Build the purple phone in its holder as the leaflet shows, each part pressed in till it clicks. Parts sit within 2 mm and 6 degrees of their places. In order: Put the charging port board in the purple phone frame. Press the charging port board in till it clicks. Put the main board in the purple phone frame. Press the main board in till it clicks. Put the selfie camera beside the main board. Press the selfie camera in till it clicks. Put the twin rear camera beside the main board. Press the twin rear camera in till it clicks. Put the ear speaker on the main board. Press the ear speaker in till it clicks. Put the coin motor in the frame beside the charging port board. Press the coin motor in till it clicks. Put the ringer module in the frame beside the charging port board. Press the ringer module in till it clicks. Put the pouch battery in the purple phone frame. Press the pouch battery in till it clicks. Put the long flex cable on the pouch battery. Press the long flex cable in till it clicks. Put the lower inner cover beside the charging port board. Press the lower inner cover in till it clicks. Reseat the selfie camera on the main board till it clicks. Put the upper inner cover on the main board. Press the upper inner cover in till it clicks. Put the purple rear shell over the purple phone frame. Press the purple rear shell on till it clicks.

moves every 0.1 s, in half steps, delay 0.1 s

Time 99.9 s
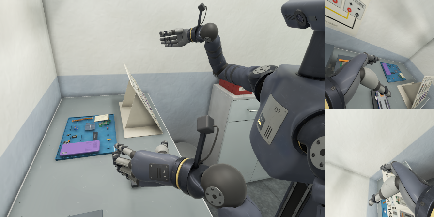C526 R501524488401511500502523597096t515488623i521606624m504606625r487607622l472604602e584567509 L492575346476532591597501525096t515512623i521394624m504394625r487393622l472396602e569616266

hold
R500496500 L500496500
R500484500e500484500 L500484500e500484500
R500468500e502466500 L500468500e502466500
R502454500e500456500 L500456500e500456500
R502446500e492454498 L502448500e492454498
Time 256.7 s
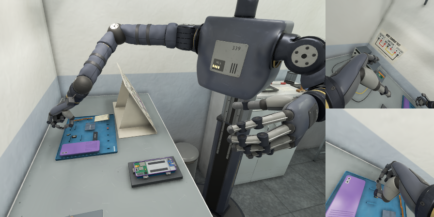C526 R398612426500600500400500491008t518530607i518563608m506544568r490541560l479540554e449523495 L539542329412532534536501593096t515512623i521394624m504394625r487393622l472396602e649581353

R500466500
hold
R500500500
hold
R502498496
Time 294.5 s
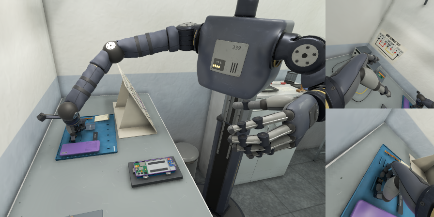C526 R403638439500600500473500596012t517527605i518564606m506544571r490540563l479539557e449541464 L539542329412532534536501593096t515512623i521394624m504394625r487393622l472396602e649580353

Rt500502500m500500497
Rt500502500i500498500m500500497r500500497
R500498502t500502500i500498500m500500497r500501498l500501498
R500492500
R500482500t500502500i500498500m500501499
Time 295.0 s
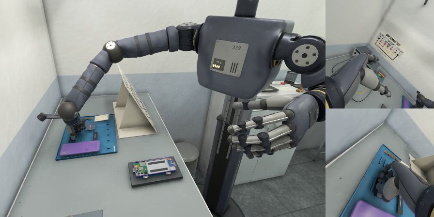C526 R403638439500600500473500596007t517530606i518562606m506544566r490540559l479540554e449541464 L539542329412532534536501593096t515512623i521394624m504394625r487393622l472396602e649580353

R500474500t501502500i500498500r500501499l500501499
R500478500t500504501i500497502m500500508r500500507l500499506
R500490500t500504501i500497502
R500498500t500504501i500496501
Rt500503500i501495500
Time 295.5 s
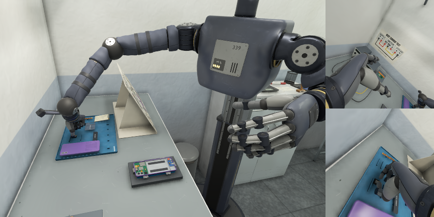C526 R403634439500600500473500596001t517535607i518558608m506544573r490540566l479539559e448538466 L539542329412532534536501593096t515512623i521394624m504394625r487393622l472396602e649580353

Ri501494500m500500501
Rt500500499i501495500
Ri500499499
R500500500500498500500t500500499i500499498m500500499r500500499
R500502502500492500500t500498500i499503499
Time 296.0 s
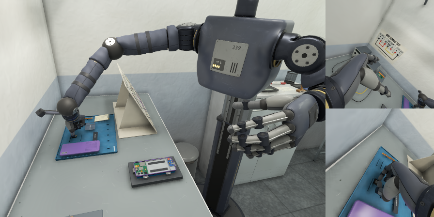C526 R403634439500600500471500596000t517536606i519553607m506544574r490540566l479539559e448538466 L539542329412532534536501593096t515512623i521394624m504394625r487393622l472396602e649580353

R500502502500486500500t500493501i499510501m499500500
R500504500498488500500t500489501i498515501m500500501r500500501
R500506500t500491502i498513501
R502508502t500495501
R500510500t500498500
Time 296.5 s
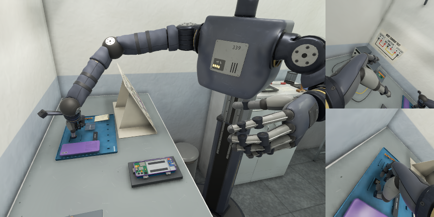C526 R403635439500600499465500594015t517526607i517568608m506544574r490540566l479539559e448538467 L539542329412532534536501593096t515512623i521394624m504394625r487393622l472396602e649580353

R500512500
R500514500
R500512500
R500510500
hold
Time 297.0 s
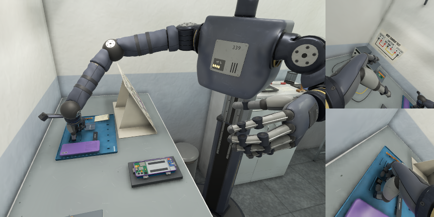C526 R403638439500600500465500594016t517525607i517569607m506544574r490540566l479539559e449540466 L539542329412532534536501593096t515512623i521394624m504394625r487393622l472396602e649580353

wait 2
Rt500504500i500496501
Rt500505500
Ri500495501
Rt500503500i500495500
Ri501495500
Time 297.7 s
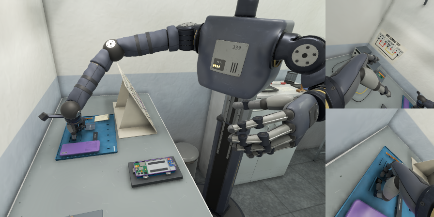C526 R403638440500600500466500594010t517529607i517566608m506544574r490540566l479539559e449540466 L539542329412532534536501593096t515512623i521394624m504394625r487393622l472396602e649580353

Ri501495500
Rt500502499i500495500
Rt500502500
Rt500503500i500495500
Rt500500499i500498499r500500499
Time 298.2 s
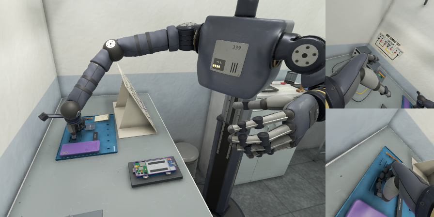C526 R403638440500600500466500594006t517532607i518562608m506544574r490540566l479539559e449540466 L539542329412532534536501593096t515512623i521394624m504394625r487393622l472396602e649580353

Rt501502498i501496498m500500497r500500497l500500498
Rl501500497
Rt501504499m500500497r500500497
Rt500503499m500500497r500500497l501501497
Rm500500497
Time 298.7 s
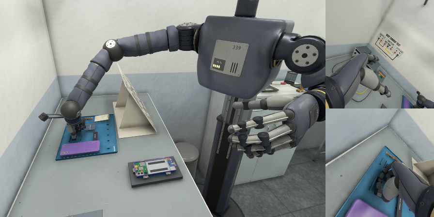C526 R403638440500600500465500594006t518532606i518561607m507544571r490540563l479539556e449540466 L539542329412532534536501593096t515512623i521394624m504394625r487393622l472396602e649580353

Rm500500497r500500497l500500498
Rm500500497r500500497l500500498
hold
Rm500500497r499501498l500501498
R500500498
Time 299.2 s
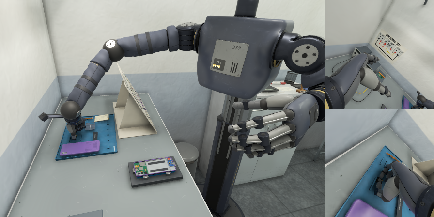C526 R403638440500600500465500594006t518532606i518562607m507544566r490540559l479540553e449540466 L539542329412532534536501593096t515512623i521394624m504394625r487393622l472396602e649580353

R500496498
R500484500m500501499r500501499
R500474500
R502472500
R502476500
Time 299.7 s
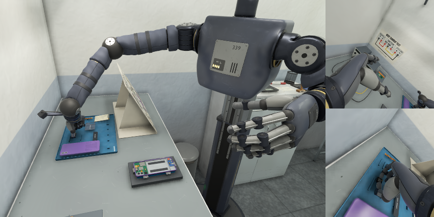C526 R403634439500600499465501594006t518532606i518561607m507545564r490542558l479541552e448537468 L539542329412532534536501593096t515512623i521394624m504394625r487393622l472396602e649580353

R500484502
hold
hold
hold
R501480492
R502458480500498502500
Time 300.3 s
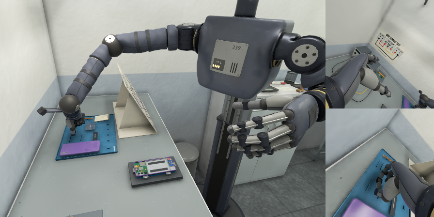C526 R403631439500600500465500594006t518532606i518561607m507545564r490542558l479541552e448535469 L539542329412532534536501593096t515512623i521394624m504394625r487393622l472396602e649580353

R508448449497496508500
R517450417495494516500
R529462394488492527500
R538476387481490537500
R551486390477490540500
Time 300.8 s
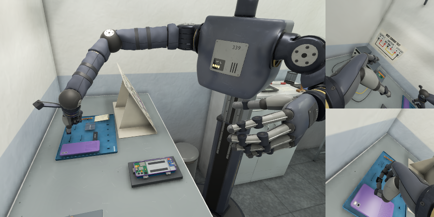C526 R407619419484598492460501592006t518532606i518561607m507545564r490542558l479541552e448529461 L539542329412532534536501593096t515512623i521394624m504394625r487393622l472396602e649580353

R565492397473488540500
R578498408471486534500e512502453
R591500421472484528500
R602500434479482516500
R609502447489480507500
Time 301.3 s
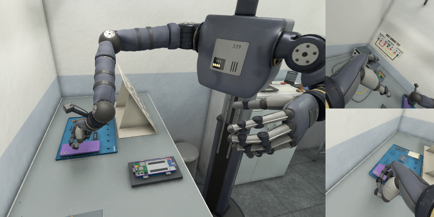C526 R427617393458584465447508584006t518532606i518561607m507545564r490542558l479541552e451531449 L539542329412532534536501593096t515512623i521394624m504394625r487393622l472396602e649580354

R614500458500472504500
R619502470505462506500
R620502480511454509500
R619504488519448510500e529500440
R617504494530442505500e529490442
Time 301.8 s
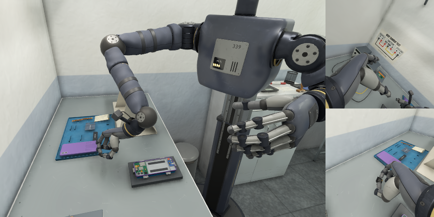C526 R459618383467583456421501562006t518532606i518561607m507545564r490542558l479541552e457532435 L539542329412532534536501593096t515512623i521394624m504394625r487393622l472396602e649580353

R612502500538440499500e533486445
R606502503543438496500
R602508507545438492500e520502472
R606510507543440490500e515530485
R610514509541444489500e526528472
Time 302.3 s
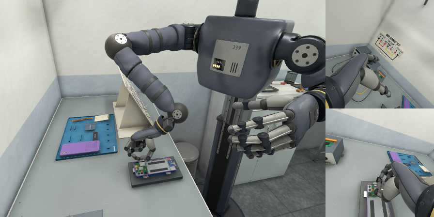C526 R490620384490597477401491506006t518532606i518561607m507545564r490542558l479541552e464533425 L539542329412532534536501593096t515512623i521394624m504394625r487393622l472396602e649580353

R609522511535454491500e542522455
R603530511525466492500
R573536510514480495500
R542536508506490499500
R516524505
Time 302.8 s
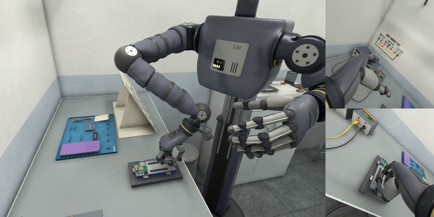C526 R516627388500600500404500472006t518532606i518561607m507545564r490542558l479541552e475540415 L539542329412532534536501593096t515512623i521394624m504394625r487393622l472396602e649580353

R502508502
hold
hold
R500504498
R498508498500502500500
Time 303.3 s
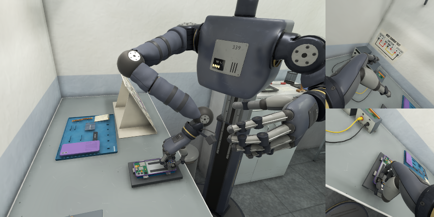C526 R517629388500600500404500472006t518532606i518561607m507545564r490542558l479541552e476541415 L539542329412532534536501593096t515512623i521394624m504394625r487393622l472396602e649580353

R498510498e500514504
Re497520510
R500504500
hold
hold
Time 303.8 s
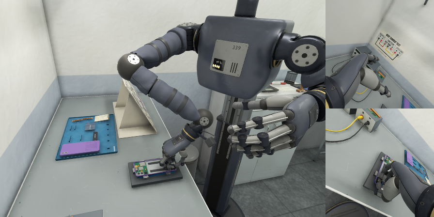C526 R517631388500600500404500472006t518532606i518561607m507545564r490542558l479541552e475544416 L539542329412532534536501593096t515512623i521394624m504394625r487393622l472396602e649580353

hold
Rt500502499i500498499
Rt501500500i500499500
Rt500498500i500502500
Rt500496501i500503500
Rt500496500i500504500
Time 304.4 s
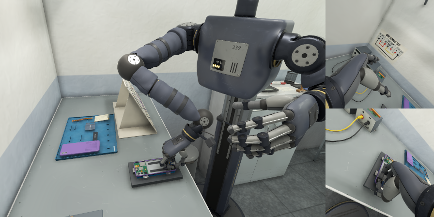C526 R517631388500600500404500472008t518530607i518563607m507545564r490542558l479541552e475544416 L539542329412532534536501593096t515512623i521394624m504394625r487393622l472396602e649580353

Rt500498500m500499504r500499502l500499502
Rm500499505r500499504l500499504
Ri499501500m500499507l500499503
R500496500m500500506
R500494500r500500502l500500502
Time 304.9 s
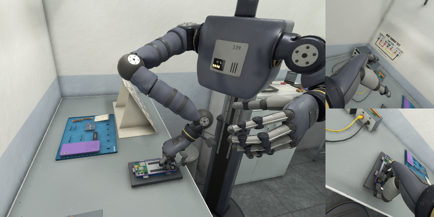C526 R517631388500600500404500472011t518528607i518566608m507543570r490541561l478539556e475544416 L539542329412532534536501593096t515512623i521394624m504394625r487393622l472396602e649580353

R498492502r500500502
R497490506m500500501r500500502
R497492508r500500502l501500502
Rr500500502
Rm500500501r500500502
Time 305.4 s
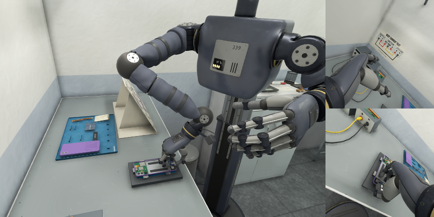C526 R516629389500600500404500472012t518528607i517566608m507543574r490541564l479539558e474543417 L539542329412532534536501593096t515512623i521394624m504394625r487393622l472396602e649580353

Rl500500501
hold
R506500501t500502499i500498499
R512502501t500504499i501496499m500500497r500500498l500500498
R518504502t500501500i500499500m499500500r500499500l501500500
R520504502t500503499i500498499m500500498r500500499l501500499
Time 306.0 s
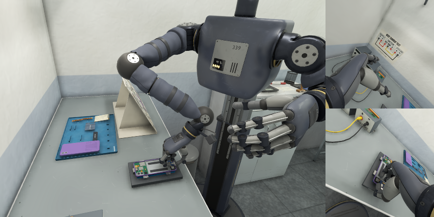C526 R518629389500600500404500472008t518530606i518564607m507543573r490541565l478539558e476544416 L539542329412532534536501593096t515512623i521394624m504394625r487393622l472396602e649580353

R514504499t500499501i500501501m500500502r500500502l500500501
R506506499l500500501
R502508500
R500508502
R500510502
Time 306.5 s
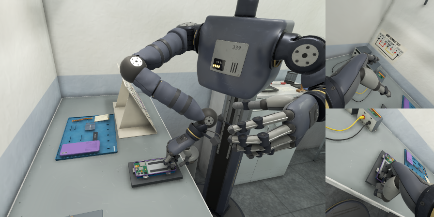C526 R521631389500600500404500472009t518530607i518564608m506543574r490540566l479539559e478546415 L539542329412532534536501593096t515512623i521394624m504394625r487393622l472396602e649580353

R500514500
R502514500i499501501
R502514502
R502514502i499502503
hold
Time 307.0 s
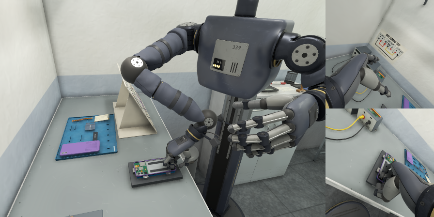C526 R520632389499600499404499473008t518530607i518563605m506543574r490540566l479539560e478546415 L539542329412532534536501593096t515512623i521394624m504394625r487393622l472396602e649580353

Ri499503505
hold
hold
R494486501500504498500t499491500i497514505
R480460502498508500500t497486503i495526509
R452438502492518501500t497482511i497531514
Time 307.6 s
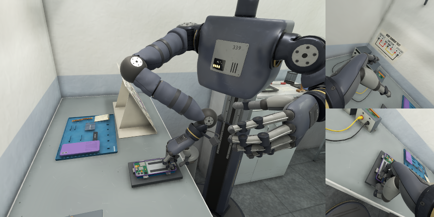C526 R519628389499600498403498475022t517522607i516576611m506543575r490540566l479539560e476544415 L539542329412532534536501593096t515512623i521394624m504394625r487393622l472396602e649581353

R425430508486530503500t498478516i499525513
R408434514478540504500t500478514i501510509
R398442517469548505500t501484507i501502503
R394450519463556509500t500493501e449464560
R396458521461560509500t500498500e457462557
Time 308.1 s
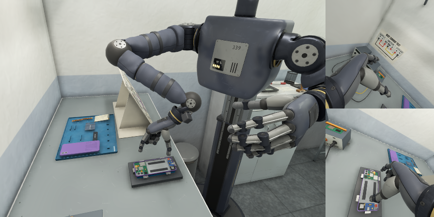C526 R490610392487595473403493522061t515496624i515599625m506543575r490540566l479539560e461533430 L538542329412532534536501593096t515512623i521394624m504394625r487393622l472396602e649581353

R397462525461562509500
R397466529461564507500
R397472535464564503500
R394474539466566499500
R394476547473568492500
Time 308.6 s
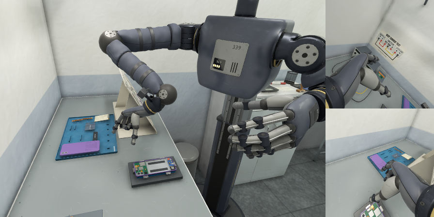C526 R461601401463583458434508575062t515495624i515599625m506543575r490540566l479539560e450529452 L539542329412532534536501593096t515512623i521394624m504394625r487393622l472396602e649580353

R397480555479568486500
R404486564479568482500
R410494571479568482500
R419500579479568482500
R431506582482568480500
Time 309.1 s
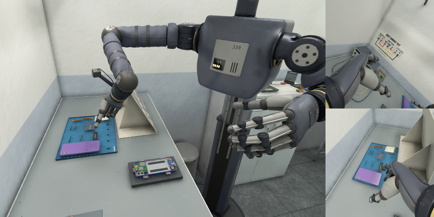C526 R437599418453583469489530595062t515495624i515599625m506543575r490540566l479539560e447527479 L539542329412532534536501593096t515512623i521394624m504394625r487393622l472396602e649580353

R443512585488568477500e508496573
R453514586494570473500e509498559
R461518585498568472500e508500545
R468524588505566468500
R474528592509566467500
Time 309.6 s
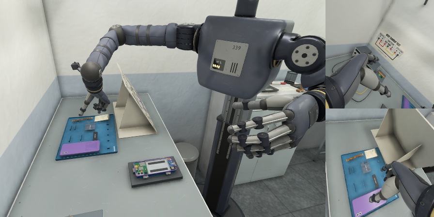C526 R425603443463593494556528578062t515495624i515599625m506543575r490540566l479539560e449527495 L539542329412532534536501593096t515512623i521394624m504394625r487393622l472396602e649581353

R480534597511564465500
R485542601513562467500
R489548603513558469500
R496556600510548475500
R499562586508538483500
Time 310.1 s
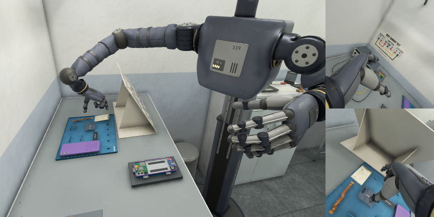C526 R423616471495599516593499536062t515495624i515599625m506543575r490540566l479539560e451533499 L539542329412532534536501593096t515512623i521394624m504394625r487393622l472396602e649581353

R501556560505524492500
R501544530500512498500
R501526512500504500500
hold
hold
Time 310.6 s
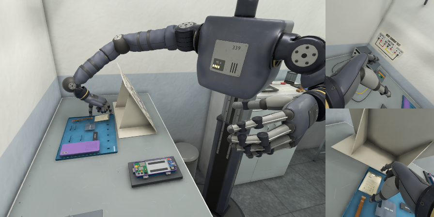C526 R423626480501598518597494524062t515495624i515599625m506543575r490540566l479539560e451538499 L539542329412532534536501593096t515512623i521394624m504394625r487393622l472396602e649581353

R502498500500500500500
R502500500
R500506498
R500514498
R502524498
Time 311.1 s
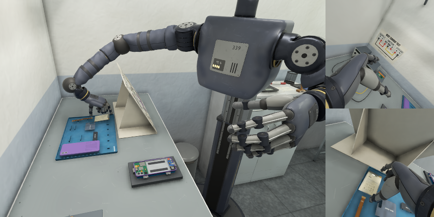C526 R423627480502598518597494524062t515495624i515599625m506543575r490540566l479539560e451539498 L539542329412532534536501593096t515512623i521394624m504394625r487393622l472396602e649581353

R502530498
R502526500
R502518500
R500512500
R500508500
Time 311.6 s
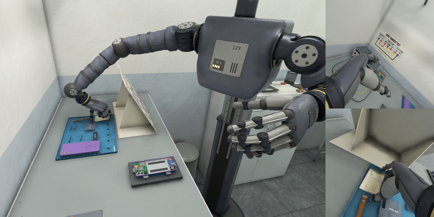C526 R424633480501598518597494524062t515495624i515599625m506543575r490540566l479539560e451542496 L539542329412532534536501593096t515512623i521394624m504394625r487393622l472396602e649581353

hold
Rt499500500
hold
hold
Rt499504500i500495500
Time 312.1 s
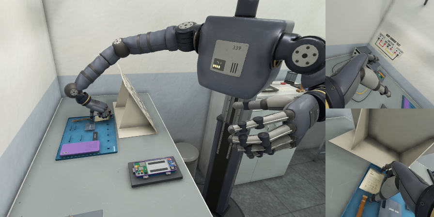C526 R424633480500598518597495524062t515495624i515599625m506543575r490540566l479539560e451542496 L539542329412532534536501593096t515512623i521394624m504394625r487393622l472396602e649581353

Rt499505500i500494500
Ri500494500
Rt500506500i501494499
Rt499507500i500494496
Ri500493493
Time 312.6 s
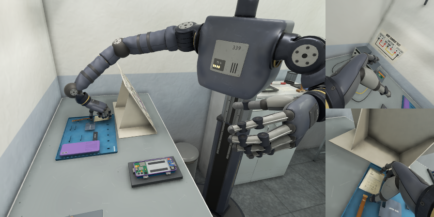C526 R423633480500598518597495524055t516496624i515589624m506543575r490540566l479539560e451542496 L539542329412532534536501593096t515512623i521394624m504394625r487393622l472396602e649581353

Rt500508499i500495492
Rt499508501i500498501
Rt500511502i501494504m500500498r500500498l500500499
R504504502t499509502m500500497r500500497l500500498
Rt499512501i501491496m500500497l500500497
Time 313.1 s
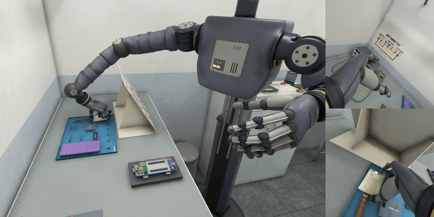C526 R424633480500598518597496524052t516498624i515586622m506543573r490540565l479539559e451542496 L539542329412532534536501593096t515512623i521394624m504394625r487393622l472396602e649581353

Rm500500497r500500497
Rt499513501i500493496
Rm500500498r500501498
Rt500515501i501493499l500501499
R502502502t500516501i501491499m500500498r500501498l500501498
R502500502t500518501i501490498
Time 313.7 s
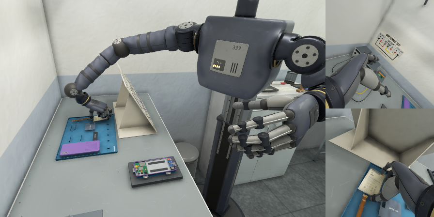C526 R424633480500598518597496524051t516498624i515585618m506543569r490541561l478540556e451542496 L539542329412532534536501593096t515512623i521394624m504394625r487393622l472396602e649581353

R502496502t500519501i501489498m500501498
R500492500
R500482500t500516500i501489498m500501498r500501498l501501498
R500472500t501517499i501488497m500500498
R500474500t502519499i501487497m500500498
